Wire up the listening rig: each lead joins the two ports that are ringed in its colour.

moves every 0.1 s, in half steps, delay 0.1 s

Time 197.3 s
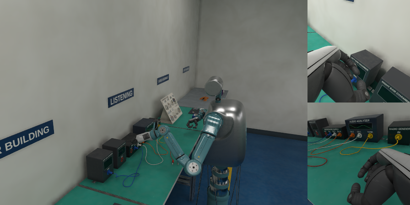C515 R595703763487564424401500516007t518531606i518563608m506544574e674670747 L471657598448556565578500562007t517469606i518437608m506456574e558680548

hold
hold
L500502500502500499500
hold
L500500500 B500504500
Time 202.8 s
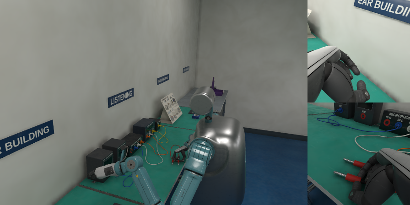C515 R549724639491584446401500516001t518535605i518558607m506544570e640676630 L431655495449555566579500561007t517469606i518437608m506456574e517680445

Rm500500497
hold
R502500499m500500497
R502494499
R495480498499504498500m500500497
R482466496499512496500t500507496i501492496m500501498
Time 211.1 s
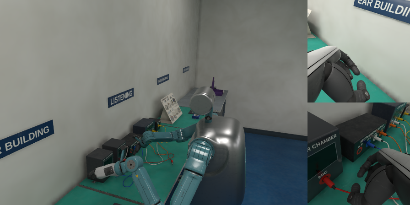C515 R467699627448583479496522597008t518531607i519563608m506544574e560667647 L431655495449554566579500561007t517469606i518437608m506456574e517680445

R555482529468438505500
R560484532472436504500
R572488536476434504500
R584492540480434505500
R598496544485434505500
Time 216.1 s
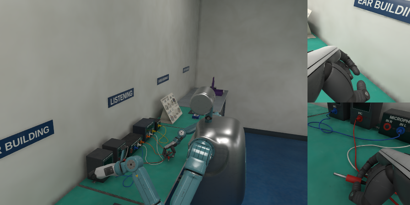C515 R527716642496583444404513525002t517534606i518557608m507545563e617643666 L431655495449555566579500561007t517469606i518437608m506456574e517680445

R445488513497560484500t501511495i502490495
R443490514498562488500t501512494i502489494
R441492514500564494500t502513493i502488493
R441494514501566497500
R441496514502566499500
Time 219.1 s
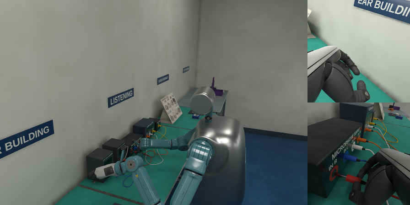C515 R468714658450583524542500591002t518534606i518558608m507545562e554678629 L431655495449555566579500561007t517469606i518437608m506456574e517680445

hold
hold
R498500501
R496498501t501509496i502491495m500500501
R494498502t501511495i502490494
R494500502i502489494
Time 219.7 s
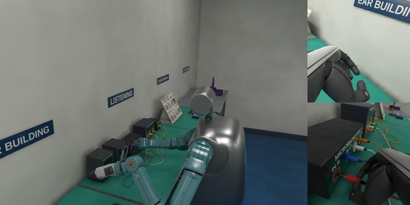C515 R467714658450583524542500591002t518534606i519557608m507545562e553677629 L431655495449555566579500561007t517469606i518437608m506456574e517680445

R491500503
R487500505
R481498507t502512494i502489494
R475498509t503514493i503487492
R474500511t503516491i503485490
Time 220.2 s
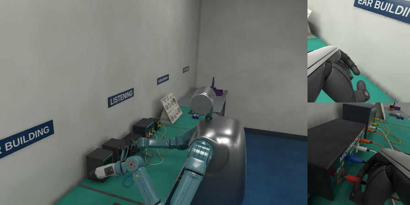C515 R465714659450583524542500591001t517535606i518557608m507545563e551676628 L431655495449554566579500561007t517469606i518437608m506456574e517680445

R472498512t504518490i504483489
R471500513t504520489i504481488
R471500513t505522487i505480486
hold
hold
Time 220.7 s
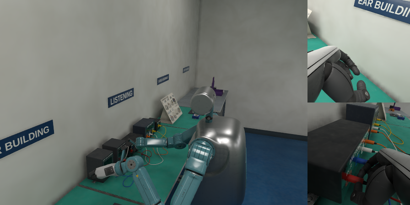C515 R461714660450583524543499590001t515535605i518557607m507545563e546673626 L431655495449554566579500561007t517469606i518437608m506456574e517680445

hold
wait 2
R495500504t505519490i504482489
R506500498t505516492i504484491
R508500497t504515492i503485491
Rt504514493i503486492
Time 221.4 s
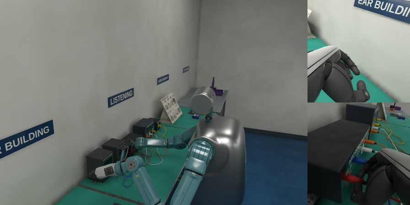C515 R462714660449583524542500591001t516535606i518557608m507545563e548674627 L430655495449555566579500561007t517469606i518437608m506456574e517680445

Rt502510495i502490494m500500499
hold
Rt502511494i502489494
Rt501506497i501494497
R502498499t500501500i500499500m500500501
R504492499t500499500i500501500e503498509
R508484497t500499500i500501500e507498514
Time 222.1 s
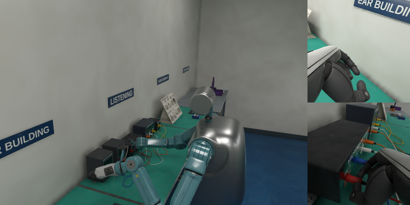C515 R462713660450583524542500591003t516533607i518559609m507545563e548674627 L430655495449555566579500561007t517469606i518437608m506456574e517680445

R520466495t500498499i500502499
R538444489499498503500t500497500i500503500
R559426492500492506500t501498500i500504500m500499505
R575416503504482511500m500498507
R582408516506474517500m500498508e605504575
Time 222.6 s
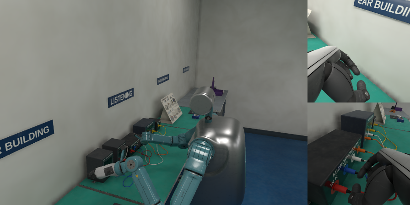C515 R471700658446581522538501592007t517531606i518562608m507544566e556676633 L430655495449554566579500561007t517469606i518437608m506456574e517680445

R581404526505468521500m500500506e616488582
R576400535504464524500e620474581
R569396539505464526500m500501502e624458575
R568394542505464526500
R570396541503464527500
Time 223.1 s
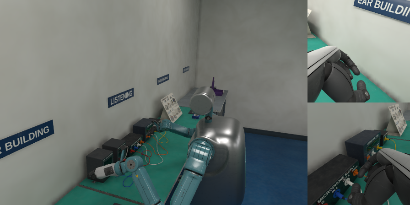C515 R492671667425565504506501600007t517531606i518563608m507544574e592669657 L430655495449554566579500561007t517469606i518437608m506456574e517680445

R564410532500468523500
R550428522500474517500
R530454513500482511500
R513478506
hold
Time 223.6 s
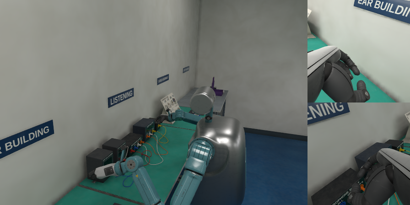C515 R503655671417555488486500599008t517531606i518563608m507544574e614653663 L431655495449554566579500561007t517469606i518437608m506456574e517680445

hold
hold
hold
hold
hold
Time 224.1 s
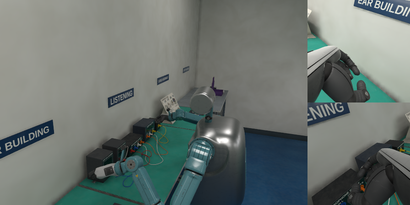C515 R503655672417555488486500599008t517531606i518563608m507544574e614653663 L431655495449555566579500561007t517469606i518437608m506456574e517680445

hold
hold
hold
hold
hold
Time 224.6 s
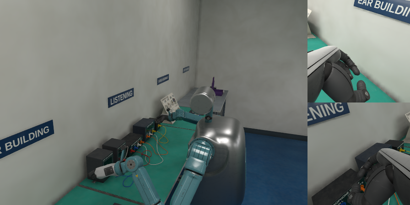C515 R503655672417555488486500599008t517531606i518563608m507544574e614653663 L431655495449555566579500561007t517469606i518437608m506456574e517680445

done
